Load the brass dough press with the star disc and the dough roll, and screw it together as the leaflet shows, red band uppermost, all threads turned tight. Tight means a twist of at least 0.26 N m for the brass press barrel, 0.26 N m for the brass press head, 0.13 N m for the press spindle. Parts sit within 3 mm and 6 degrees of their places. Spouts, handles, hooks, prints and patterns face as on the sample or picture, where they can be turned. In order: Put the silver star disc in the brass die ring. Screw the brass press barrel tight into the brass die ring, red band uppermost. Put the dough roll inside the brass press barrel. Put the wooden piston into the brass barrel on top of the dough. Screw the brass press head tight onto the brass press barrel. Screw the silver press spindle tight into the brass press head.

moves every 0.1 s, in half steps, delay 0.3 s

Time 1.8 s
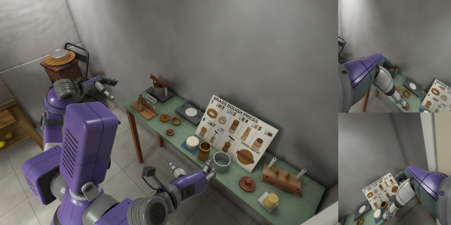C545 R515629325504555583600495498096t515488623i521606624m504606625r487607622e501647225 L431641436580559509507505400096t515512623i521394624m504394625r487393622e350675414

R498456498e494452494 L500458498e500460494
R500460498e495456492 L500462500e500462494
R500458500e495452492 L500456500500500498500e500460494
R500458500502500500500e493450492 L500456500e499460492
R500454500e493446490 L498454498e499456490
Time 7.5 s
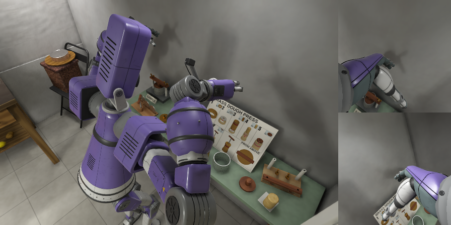C545 R545602387517556581598495482096t515488623i523606624m506606625r490540566e510612285 L480615510580559495491504401096t515512623i523394624m506394625r490460566e394649495

hold
R498502502498498500500
R499506510496492498500
R499514522490486497500e523502510
R500522532486478495500e535506516
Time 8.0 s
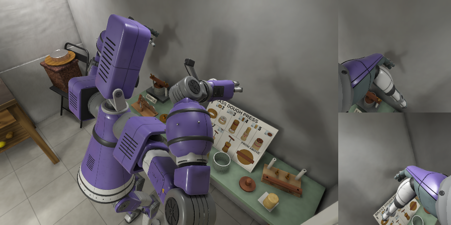C545 R545602387517556581598495482096t515488623i523606624m506606625r490540566e510611285 L480615510580559495491504401096t515512623i523394624m506394625r490460566e394649495

R499528538484472495500e544510521
R497534544482466493500e550514525
R495542548479460491500e558522528
R495548550481454491500e562532532
R497552548483452491500e562544532
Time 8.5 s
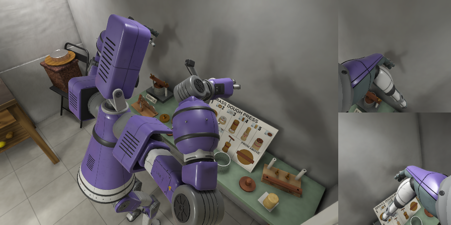C545 R544607394506564577600491500096t515488623i523606624m506606625r490540566e519613290 L480615510580559495491504401096t515512623i523394624m506394625r490460566e394649495

R499558546487450489500e560558532
R501560540491452487500e552566529
R504562534495452486500e546578525
R510564525497456486500
R515568515501462486500e523590512
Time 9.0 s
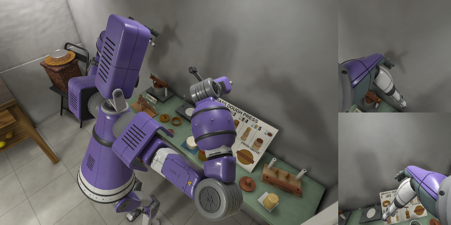C545 R542621406483575563589485542096t515488623i523606624m506606625r490540566e534625298 L480615510580559495491504401096t515512623i523394624m506394625r490460566e394649495

R520568507505468486500e511596509
R526572498507474483500e494594496
R532578492507478483500e483590493
R533572482509484481500e469582484
R534572476507490483500e463572482
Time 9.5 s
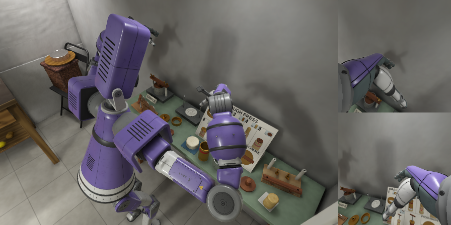C545 R545638410472578555568475569096t515488623i523606624m506606625r490540566e538647301 L480615510580559495491504401096t515512623i523394624m506394625r490460566e394649495

R534570468505496482500e454560477
R532570464501500482500e452550475
R528562462499502484500e452538475
R524554464499502486500e456530479
R520546467497502488500e463522480
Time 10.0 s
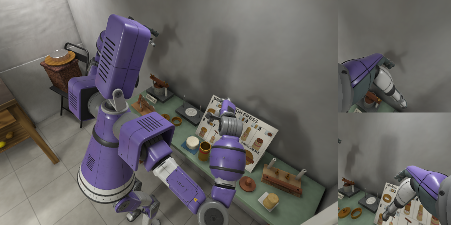C545 R554657404479579558555461574096t515488623i523606624m506606625r490540566e528665296 L480615510580559495491504401096t515512623i523394624m506394625r490460566e394649495

R514536473497504490500e471514486
R511524481e479510491
R505512490498502496500e490504495
R504506496498500498500e496500496
hold
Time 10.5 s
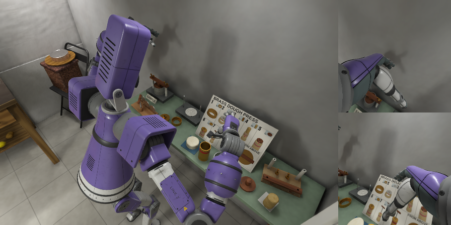C545 R560669396489581557552456573096t515488623i523606624m506606625r490540566e519671291 L480615510580559495491504401096t515512623i523394624m506394625r490460566e394649495

hold
hold
L494514498507512508500
L484532495515524515500
L472560494519530517500
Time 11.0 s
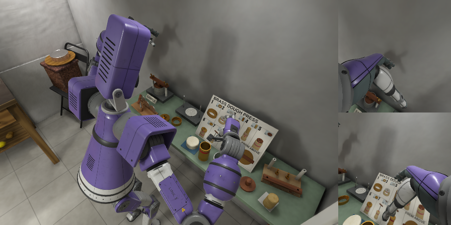C545 R560670395490582556552456573096t515488623i523606624m506606625r490540566e519671291 L480615510580559495491504401096t515512623i523394624m506394625r490460566e394649495

L463576490519528515500
L463576488517524513500e392502451
L469566488515522511500e411500454
L475562488515520509500e456536467
L471576488517524509500e494598470
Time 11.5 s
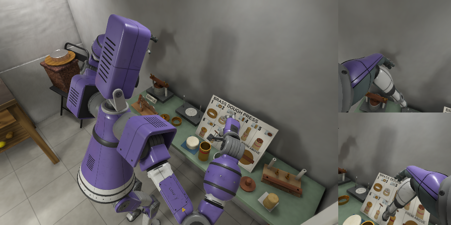C545 R560670395490582556552456573096t515488623i523606624m506606625r490540566e519671291 L473628508571569488470515406096t515512623i523394624m506394625r490460566e375652488

R500500500 L461588489521526509500e505626458
L453598489523528508500e502628440
L453598487525528508500e497614428
L455596485524528506500e497600420
L459590485526528506500e495582420
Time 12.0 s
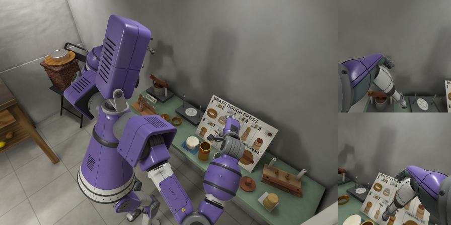C545 R560670395490582556552456573096t515488623i523606624m506606625r490540566e519671291 L465647505563576487450527418096t515512623i523394624m506394625r490460566e370674477

L469568488526528504500
L479548491524528500500
L490522497516520499500
L496510500
L500502500502502502500
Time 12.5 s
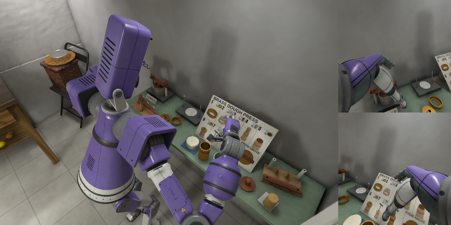C545 R560670395490582556552456573096t515488623i523606624m506606625r490540566e519671291 L454669502557581490431541441096t515512623i523394624m506394625r490460566e369694459

L500500500
hold
B499499499
B493496491
B483489474
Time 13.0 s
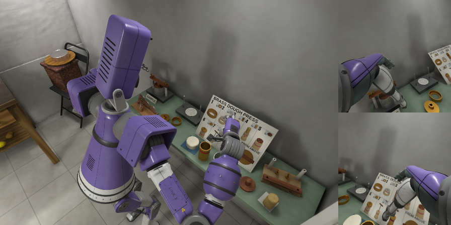C545 R560670395490582556552456573096t515488623i523606624m506606625r490540566e519671291 L453671501557582490427544447096t515512623i523394624m506394625r490460566e369694458

B470482455
B462477443
B461477442
B466480449
B477486464
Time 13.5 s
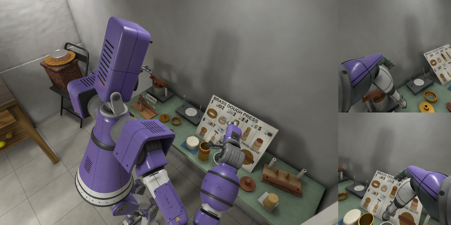C545 R560671381493582556557457570096t515488623i523606624m506606625r490540566e511671279 L460671494556582486424544452096t515512623i523394624m506394625r490460566e373694456

B490494485
hold
hold
hold
hold
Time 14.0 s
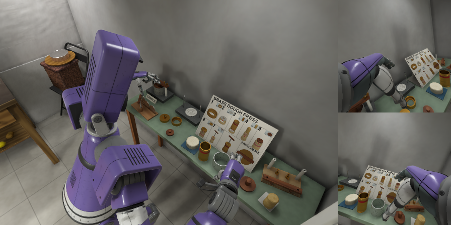C545 R553670345502582558566456560096t515488623i523606624m506606625r490540566e491671253 L472670472553582479418544464096t515512623i523394624m506394625r490460566e380694449

hold
hold
hold
hold
hold
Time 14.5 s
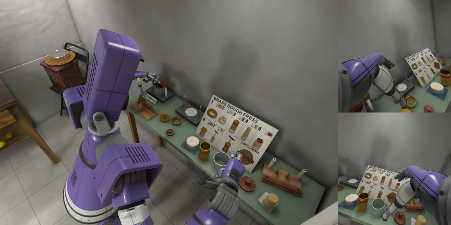C545 R554670346502582557566456561096t515488623i523606624m506606625r490540566e491671253 L472670473553582479418544464096t515512623i523394624m506394625r490460566e380694449

R495508514500504506500t500503501i500494501m500497500 L493508515505494508500t500497501i500506501m500503500
R488518533501508510500t500505501m500495500 L486518533509488517500t500491501i500512501m500509500
R478532558501510514500m500495500 L476534560512484523500t500488501i501514501m500512500
R471540576501510514500t500503501m501500500 L467544576509484521500t500488500i501512500m500512500
R470546586501510514500t500508502i500496501m500497501r500500499 L464552587509484521500t500489500i500511500m500512500
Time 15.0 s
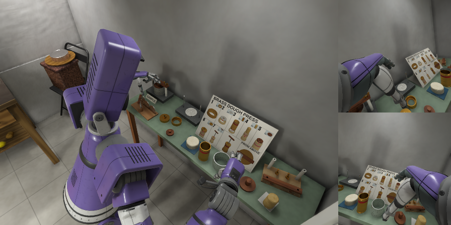C545 R553671348501582557569458559096t515489623i523602625m506605625r490540566e492670253 L471672475551584482417542462096t515511623i523398625m506396625r490460566e379692450

R468546586501510512500t500502500i501500500m500498500 L464552587509486521500t500487500i500511500m500512500
R473538572501510510500e566454524 L469546572507488520500t500486500i500512500m500512500
R478530556503508508500t500497499e554472526 L474538558507490516500t500488500i500512500m500512500
R483528547503508508500e536526534 L477534552507490514500t500490500i500512500m500512500
R482532553503508510500r500500501e520596553 L478540554505490516500t500491500i500506500m500512500
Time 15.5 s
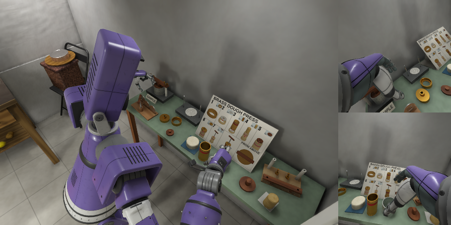C545 R546682368496582558578466553087t515497625i524598626m506600626r490540566e506660257 L462684495535593494416529455059t515491624i524418626m506415625r490460566e376688452

R473538572503508512500 L472550566505488518500t500492500i500505500m500505500
R466548587503508514500 L469566578507486522500t500497500m501504500
R464552593503510514500 L467578578508484524500t500497500
R464550593505510512500 L472588566508484524500t500495499i500504499m500504499
R464550591505510512500 L481598545506484524500t500499500i500500499m500501500
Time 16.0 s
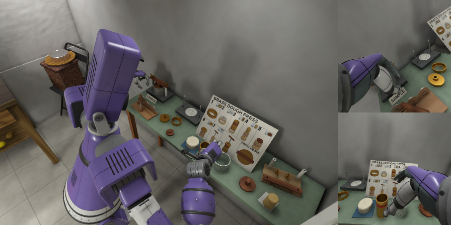C545 R540691383494580560584472546091t515494624i524599625m506600625r490540566e512681273 L455695511522598502417519448030t515476624i524432626m506431625r490460566e375685454

R466550589505510514500 L490592527506484524500t500499500i500499500
R466550589505512514500 L499572510506484526500
R466548589505512512500e462554591 L502542504503486520500
R464550591507510512500 L502520500503492512500
R466552589507510512500
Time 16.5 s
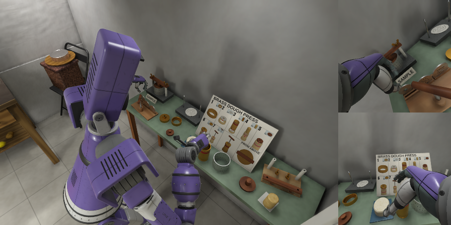C545 R531703406490577564591481538090t515494624i524599625m506600625r490540566e505705300 L449718524500600508422505437025t515473624i524433625m506433625r490460566e378685455

R466550587507510512500
R466550587507512512500e449524578
R466550587507512512500e473510570
R466550587509510511500e486500565
R469546582509510511500e476500564
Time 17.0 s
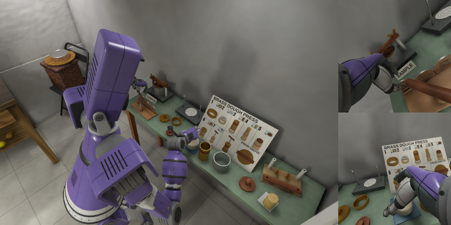C545 R522716430488572569595489528090t515494624i524599625m506600625r490540566e493714322 L449722524492599509425500434026t515473624i524432625m507433625r490460566e379685456

R473542572509510511500e462502561
R478532554509512511500e461502547
R486520531507510510500e470502528
R495510512
hold
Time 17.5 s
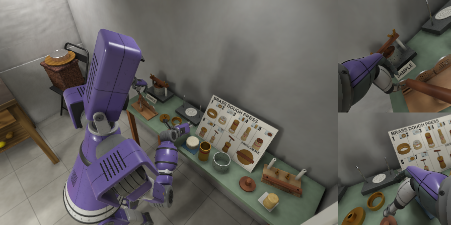C545 R515727449488566574598497519090t515494624i524599625m506600625r490540566e488714336 L449722524492599509425500434026t515473624i524432625m507433625r490460566e379685456

hold
R500498500
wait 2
R500498500502500500500
hold
R502500500
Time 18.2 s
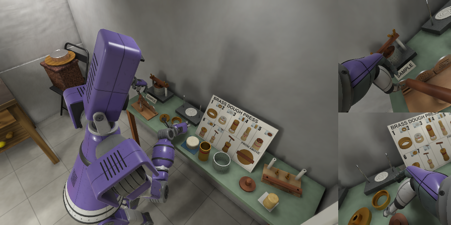C545 R513729454488563577599500515090t515494624i524599625m506600625r490540566e484714340 L449722524492599509425500434026t515473624i524432625m507433625r490460566e379685456

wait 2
L500504500
L500508500
L498516500
L498520500
L498524500
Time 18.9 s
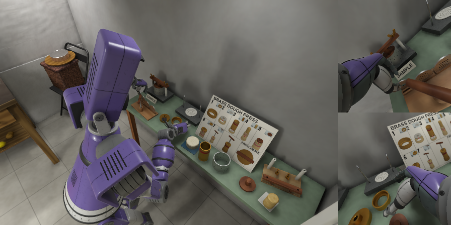C545 R513729454488563577599500515090t515494624i524599625m506600625r490540566e484714339 L449722524492599509425500434026t515473624i524432625m507433625r490460566e379686456

L498524500
L498520500
L500512500
hold
hold
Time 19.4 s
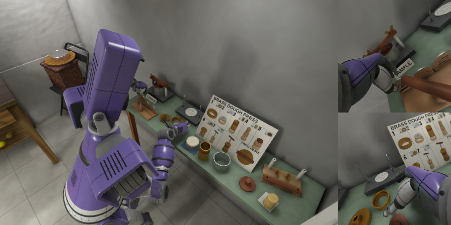C545 R513729454488563577599500515090t515494624i524599625m506600625r490540566e484714339 L448727524492599509425500434026t515473624i524432625m507433625r490460566e379688454

L500500502
hold
Lt500498500i500503500m500503500
Lt500495500i500505500m500505500
Li500505500m500505500
Lt500496500i500505500m500505500
Lt500496500i500505500m500505500
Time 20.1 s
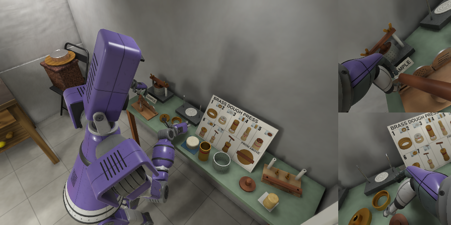C545 R513729454488563577599500515090t515494624i524599625m506600625r490540566e484714339 L448728524492599509425500434023t515472624i524434625m507434625r490460566e379688454

Lt500496500i500505500m500505500
Lt500496500i500506500m500506500
Lt500496500i500506500m500506500
Lt500496500i500506500m500506500
Lt500496500i500505500
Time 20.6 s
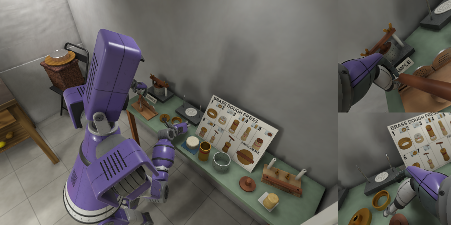C545 R513729454488563577599500515090t515494624i524599625m506600625r490540566e484714339 L448728524492599509425500434008t515466624i524442626m507442626r490460566e379688454

Lt500499499i499502499m500501499
Lt501489496i498506497m499505497r500500499
Lt502478491i497509495m499510494r500500497
Lt503472487i497512494m498513492
L500498500t503474488r500500497
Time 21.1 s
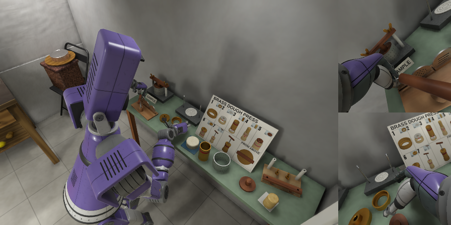C545 R513729454488563577599500515090t515494624i524599625m506600625r490540566e484714339 L448728524492599509425500434001t515463625i524448626m507447626r490460566e379688454

L500494498t503474488i497513495m497513493r500500497
L500486498
L502476498r500500497
L502470500
L502474500r500499497
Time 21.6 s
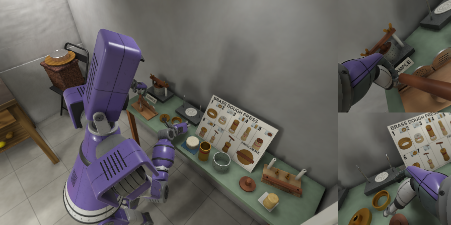C545 R513729454488563577599500515090t515494624i524599625m506600625r490540566e484714339 L448728524492599509425500434000t516461624i524448625m508448625r490460561e379687455

L500482500
L500490498
Lr500499499
hold
hold
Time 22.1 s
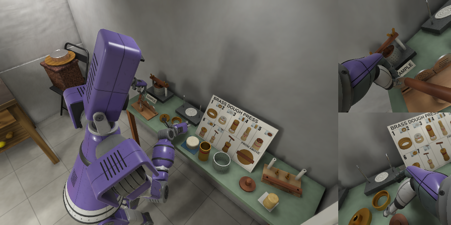C545 R513729454488563577599500515090t515494624i524599625m506600625r490540566e484714339 L449722524492599509425500434000t515461624i524449625m508448625r490459557e378686456

L502480502494488504500m497513492r500499499
L504458500487478509500
L508426499485472509500
L512408495485472509500
L519394489485472509500
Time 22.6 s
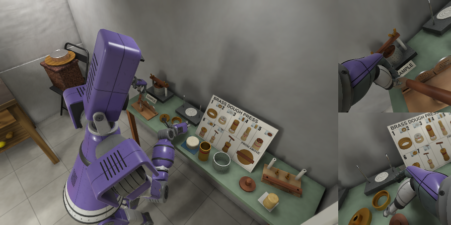C545 R513729454488563577599500515090t515494624i524599625m506600625r490540566e484714339 L449718524489599505430496428000t515461624i524449625m508449625r490457556e380683459

L527400480483472509500
L548422465482472507500
L569450451482472505500
L584488440482472505500e578490523
L586514440482472503500e567484518
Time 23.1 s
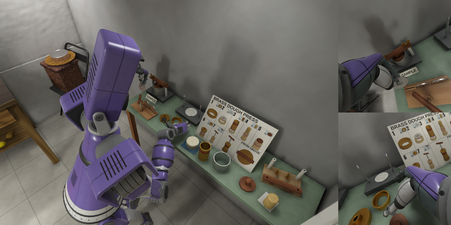C545 R513729454488563577599500515090t515494624i524599625m506600625r490540566e484714339 L455695519483598487451480415000t515461624i524449625m508449625r490457556e392672470

L584534440482472503500e561486512
L584542440482472501500e561492508
L582550440482472501500e559496506
L578552443482472501500e560506498
L576554445482472499500e565520488
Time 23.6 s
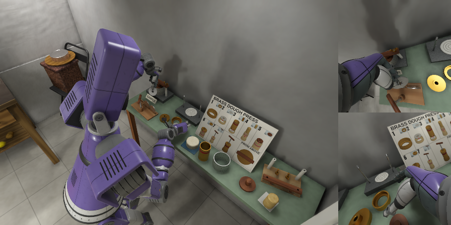C545 R513729454488563577599500515090t515494624i524599625m506600625r490540566e484714339 L476698503485593468474465410000t515461624i524449625m508449625r490457556e410670474

L576556443482472497500
L574560445482472497500
L571562447482472497500
L567566451484472497500
L557568456484472495500
